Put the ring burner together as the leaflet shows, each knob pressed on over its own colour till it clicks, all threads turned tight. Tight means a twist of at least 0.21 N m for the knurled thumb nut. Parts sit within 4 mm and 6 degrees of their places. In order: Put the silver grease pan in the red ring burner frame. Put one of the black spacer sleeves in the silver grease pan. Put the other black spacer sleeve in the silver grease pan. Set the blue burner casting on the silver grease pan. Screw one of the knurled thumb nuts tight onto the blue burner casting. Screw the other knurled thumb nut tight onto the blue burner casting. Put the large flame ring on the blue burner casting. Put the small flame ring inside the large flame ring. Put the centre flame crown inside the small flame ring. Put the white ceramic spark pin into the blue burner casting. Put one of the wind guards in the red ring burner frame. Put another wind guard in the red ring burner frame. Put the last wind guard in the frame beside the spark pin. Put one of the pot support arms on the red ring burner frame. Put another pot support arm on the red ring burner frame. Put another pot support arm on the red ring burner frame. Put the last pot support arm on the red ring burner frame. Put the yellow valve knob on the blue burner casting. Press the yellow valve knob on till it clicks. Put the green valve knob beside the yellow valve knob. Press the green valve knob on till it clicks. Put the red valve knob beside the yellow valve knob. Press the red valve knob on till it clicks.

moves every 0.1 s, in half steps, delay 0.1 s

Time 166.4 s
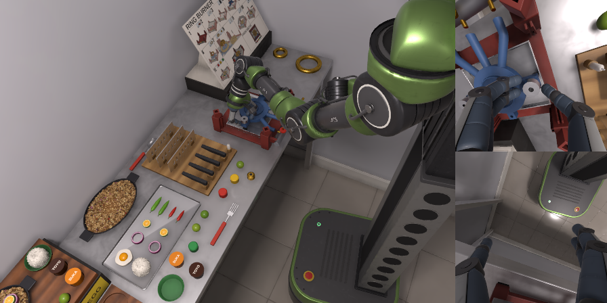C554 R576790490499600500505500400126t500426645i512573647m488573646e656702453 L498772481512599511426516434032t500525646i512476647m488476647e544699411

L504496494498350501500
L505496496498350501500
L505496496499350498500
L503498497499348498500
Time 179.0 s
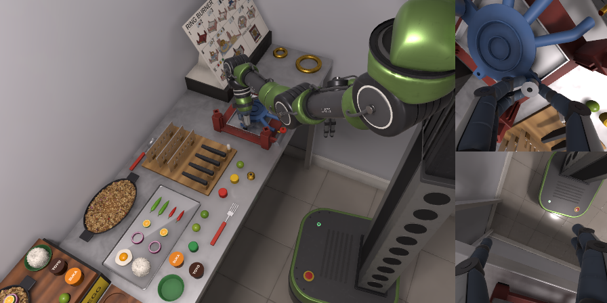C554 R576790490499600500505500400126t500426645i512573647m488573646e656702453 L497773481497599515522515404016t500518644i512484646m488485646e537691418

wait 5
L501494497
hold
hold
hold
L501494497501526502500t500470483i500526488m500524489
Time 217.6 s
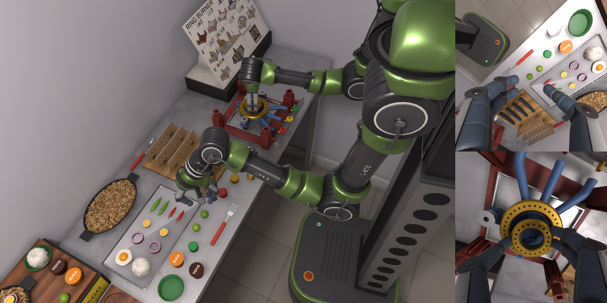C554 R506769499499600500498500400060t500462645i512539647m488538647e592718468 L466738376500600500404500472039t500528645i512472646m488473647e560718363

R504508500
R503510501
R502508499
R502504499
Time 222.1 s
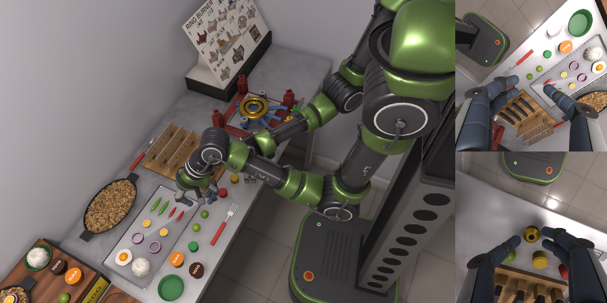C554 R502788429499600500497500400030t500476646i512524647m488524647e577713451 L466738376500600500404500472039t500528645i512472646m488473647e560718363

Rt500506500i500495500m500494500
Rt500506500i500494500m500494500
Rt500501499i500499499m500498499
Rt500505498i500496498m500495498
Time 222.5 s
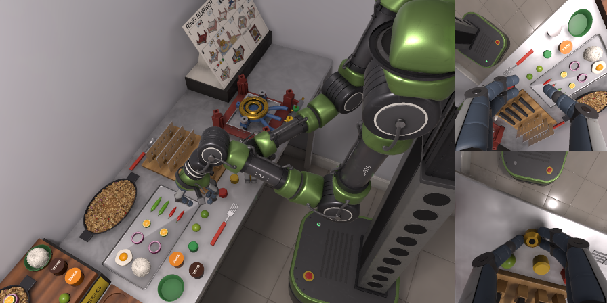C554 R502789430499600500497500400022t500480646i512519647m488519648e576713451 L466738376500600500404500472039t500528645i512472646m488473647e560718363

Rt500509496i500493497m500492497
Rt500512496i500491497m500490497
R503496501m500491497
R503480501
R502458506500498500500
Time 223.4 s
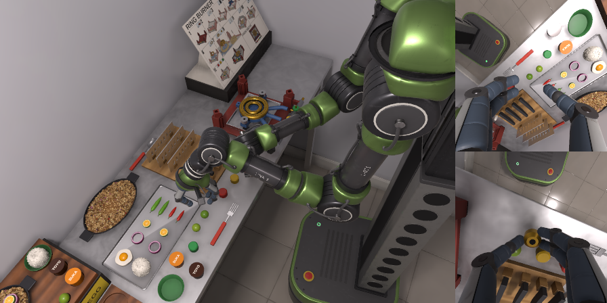C554 R502779435499600500501500400020t500481645i512518646m488519647e582715456 L466738376500600500404500472039t500528645i512472646m488473647e560718363

R513442659500466500500
R515448669503464501500
R514450671503462501500
R514452671503462501500
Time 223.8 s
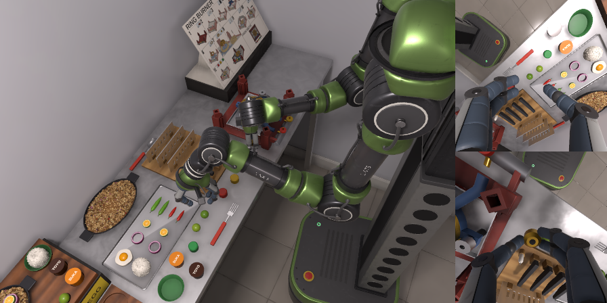C554 R504769459500600499519499402020t500481645i512518646m488519647e592718463 L466738376500600500404500472039t500528645i512472646m488473647e560718363

R514452671503462501500
R513458668503464503500
R511488649503468503500
R510520624503474501500
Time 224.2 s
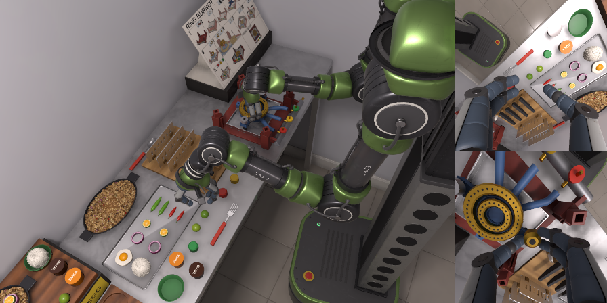C554 R505762486499600499539499408020t500481645i512518646m488519647e598718466 L466738376500600500404500472039t500528645i512472646m488473647e560718363

R507538581503482501500
R505538543
R502526516
hold
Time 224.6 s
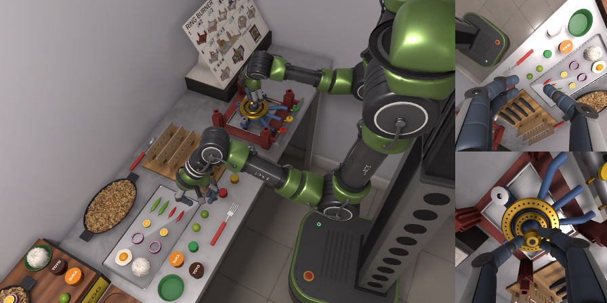C554 R506767499499600500548500412020t500481645i512518646m488519647e599718467 L466738376500600500404500472039t500528645i512472646m488473647e560718363

hold
hold
hold
R504500500499500498500
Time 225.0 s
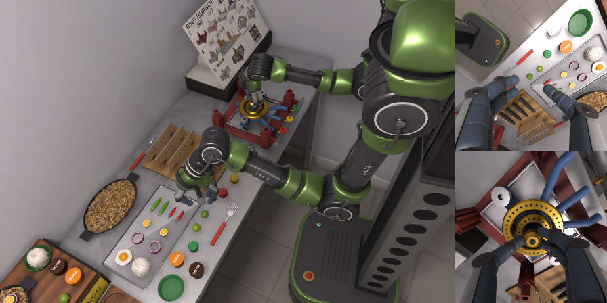C554 R506768499499600500548501412020t500481645i512518646m488519647e600718467 L466738376500600500404500472039t500528645i512472646m488473647e560718363

R507502501
R507504501498502496500
R506508500
R504512498
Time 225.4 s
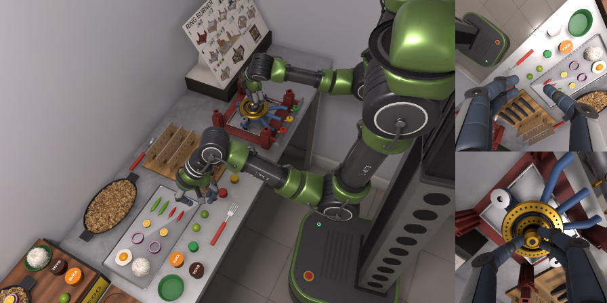C554 R507769500500600500547500412020t500481645i512518646m488519647e600718467 L466738376500600500404500472039t500528645i512472646m488473647e560718363

R502514499
R502512499
hold
hold
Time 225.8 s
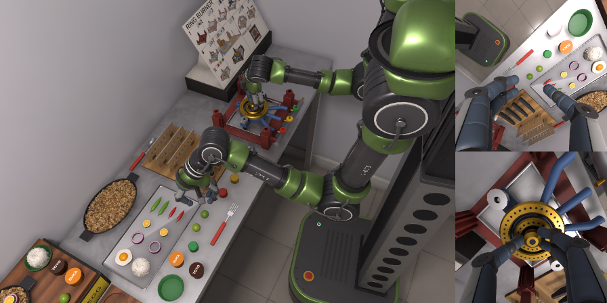C554 R507771499501600500547499412020t500481645i512518646m488519647e599718467 L466738376500600500404500472039t500528645i512472646m488473647e560718363

hold
Rt500505498i500496499m500495498
R502502499t500501500i500499500m500500501
R502494499t500498500i500501500m500502500
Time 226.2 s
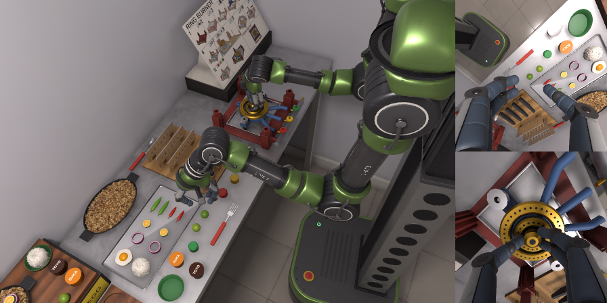C554 R507771499500600500547499412021t500481645i512519646m488519647e599718467 L466738376500600500404500472039t500528645i512472646m488473647e560718363

R504484498t500497500i500503500m500503500
R504474500t500496500i500504500m500504500
R504470498t500492500i500508500m500508500
R502476499m500506500
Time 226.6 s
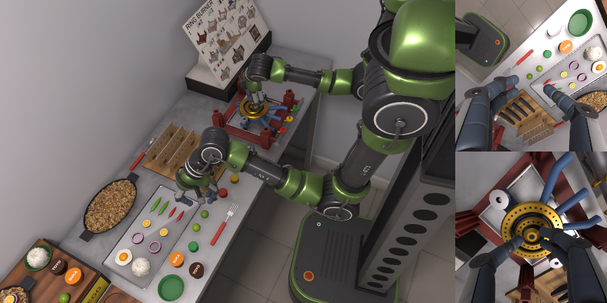C554 R507768499501600500547499412030t500476645i512523647m488524647e599718467 L466738376500600500404500472039t500528645i512472646m488473647e560718363

hold
hold
hold
hold
R495480487500496500500t500504500i500496500m500495500
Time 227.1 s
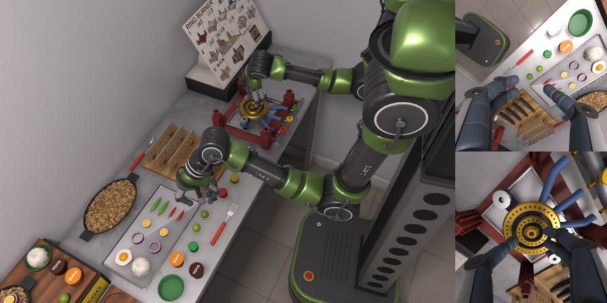C554 R507766499501600499547499412039t500471645i512528647m488528647e599718467 L466738376500600500404500472039t500528645i512472646m488473647e560718363

R485466469500490500500t500505500i500495500
R461468432501476502500i500495500m500495500
R440484397501464502500t500505500i500495500m500495500
R423498370501454502500t500505499i500496499m500496499
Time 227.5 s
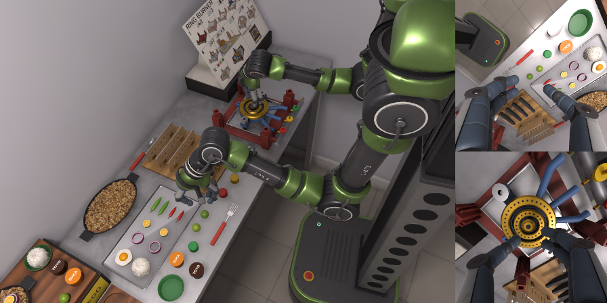C554 R504763495501600500551499414031t500475645i512524647m488523647e598718467 L466738376500600500404500472039t500528645i512472646m488473647e560718363

R415506357501450502500t500516494i500488496m500487496
R411510353499448503500t500505499i500496499m500495499
R415516356499450503500t500511496i500490497m500490497
R428538378499456503500t500493503i500505502m500506502
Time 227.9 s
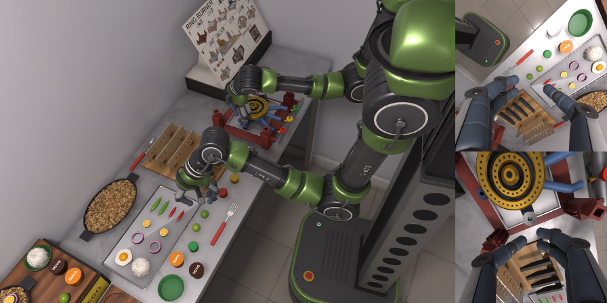C554 R491763474500600501572500430011t500486642i512515644m488514645e590718465 L466738376500600500404500472039t500528645i512472646m488473647e560718363

R447562407499466503500t500493503i500505502
R468566444
R486552471499490503500
R496530491
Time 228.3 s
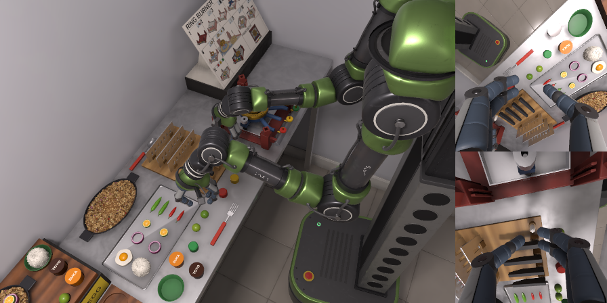C554 R481772457499600501585501447022t500480645i512519646m488519646e582716462 L466738376500600500404500472039t500528645i512472646m488473647e560718363

R501514497
hold
hold
hold
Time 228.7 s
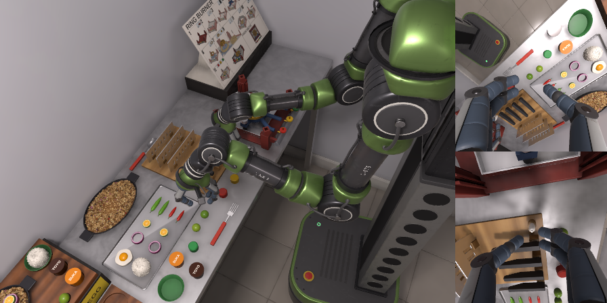C554 R480775456498600500585502448023t500479646i512520646m488520646e582716462 L466738376500600500404500472039t500528645i512472646m488473647e560718363

R505510502499500498500t500505500i500496500m500496500
R508522503i500495500m500495500
R506532504t500505500
R505536502499500498500t500505500i500495500m500495500
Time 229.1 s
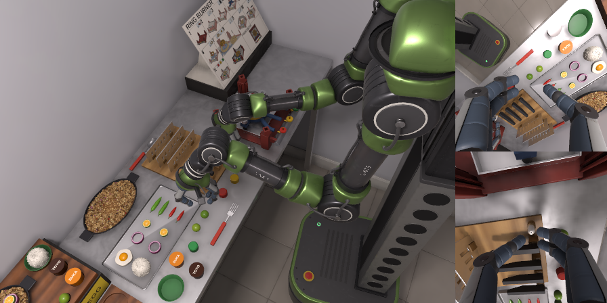C554 R481778456499600500585501448015t500484646i512516647m488516647e582716462 L466738376500600500404500472039t500528645i512472646m488473647e560718363

R503528501t500505500i500495500m500495500
Rt500505500i500495500m500495500
Rt500505500i500495500m500495500
Rt500501500i500499500m500495500
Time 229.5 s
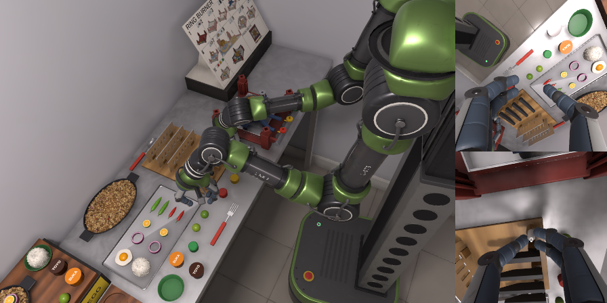C554 R481781457500600500585500448006t500488646i512512647m488511647e581716462 L466738376500600500404500472039t500528645i512472646m488473647e560718363

Rm500495500
Ri500500499m500495500
Rt500505498i500496499m500499499
R503496501t500509497i500493498m500497498
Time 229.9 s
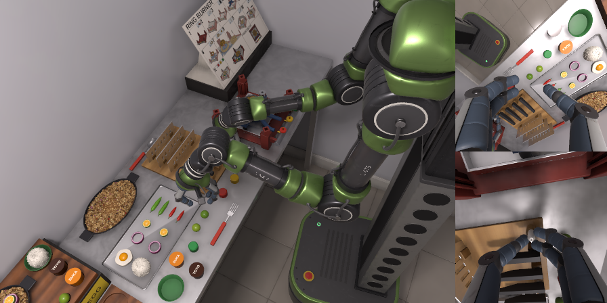C554 R481781457500600500585500448003t500488646i512512647m488506647e581716462 L466738376500600500404500472039t500528645i512472646m488473647e560718363

R503486501t500513495i500490497m500495497
R503468503500502500500t500511495i500489496
R509438511500510500500t500509496i500487495m500496498
R518412527500520500500
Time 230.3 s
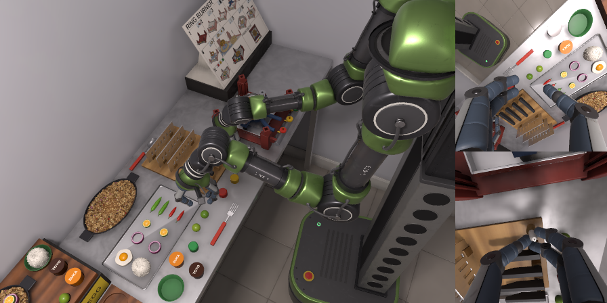C554 R481777457500600500585500447000t500493645i512513648m488503644e582716462 L466738376500600500404500472039t500528645i512472646m488473647e560718363

R534410562500542500500
R551424593500564500500
R565444620500580500500
R572456633500590500500
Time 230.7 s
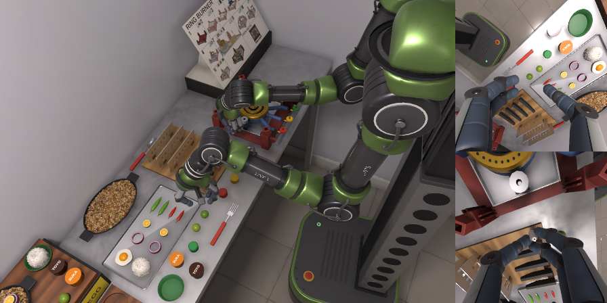C554 R488765469500600499566500425000t500493645i512513648m488502644e585717464 L466738376500600500404500472039t500528645i512472646m488473647e560718363

R574462638500594500500
R575466640502596499500
R575468640502598499500
R575468640502598499500t500507497i500486494
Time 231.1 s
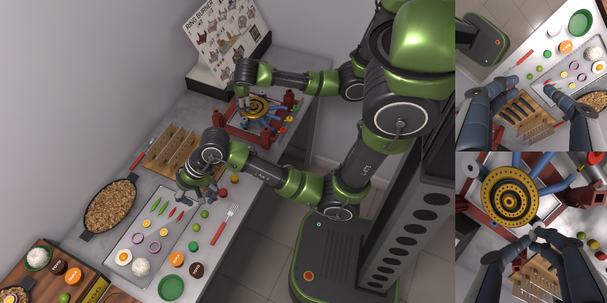C554 R499759491499600499520499402000t500493645i512513648m488502644e588717467 L466738376500600500404500472039t500528645i512472646m488473647e560718363

R576468642502598499500
R573470641502596499500
R568492630500588500500
R559516612502576499500
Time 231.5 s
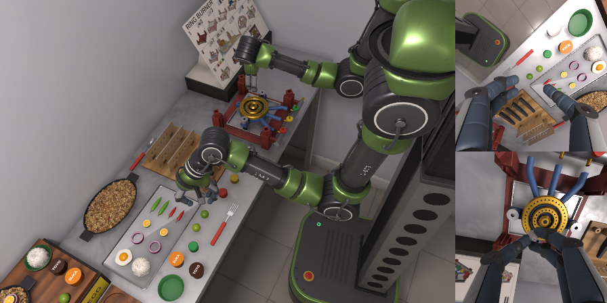C554 R510755513498600500469499405000t500492645i512513647m488502644e586717471 L466738376500600500404500472039t500528645i512472646m488473647e560718363

R543530578502552499500
R524530542502530499500
R511520517
hold
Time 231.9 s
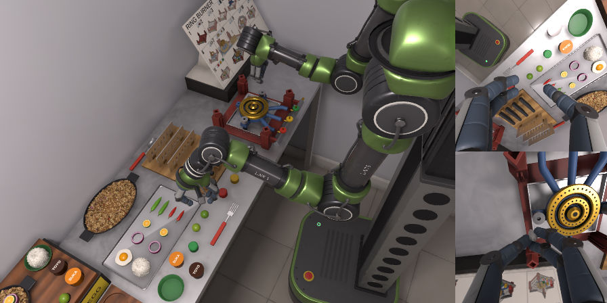C554 R515760523499600500448500414000t500492645i512513647m488502644e585716474 L466738376500600500404500472039t500528645i512472646m488473647e560718363

Rt500504498i500488495m500501500
Rt500501500i500490496m500503501
Rt500502500
hold
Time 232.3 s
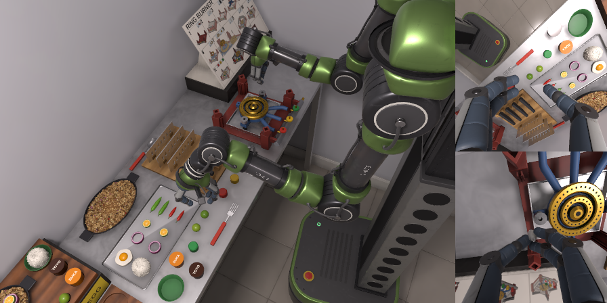C554 R515760523499600501448500415001t500490646i512512647m488504645e585716474 L466738376500600500404500472039t500528645i512472646m488473647e560718363

Ri500492497 B501501500
B506507500
B516518500
B526529500
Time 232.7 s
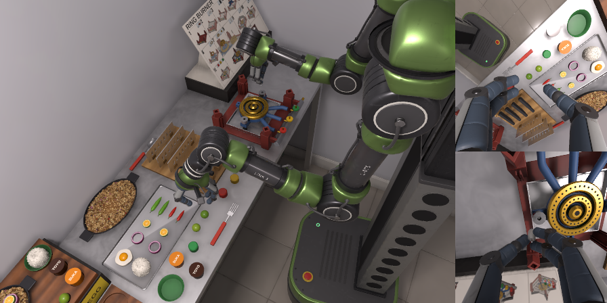C554 R512760521498600500448499415001t500490646i512511647m488505645e581716471 L464737375499600500404499472039t500528645i512472646m488473647e556718361

B532536500
B534537500
B531533500
B522524500
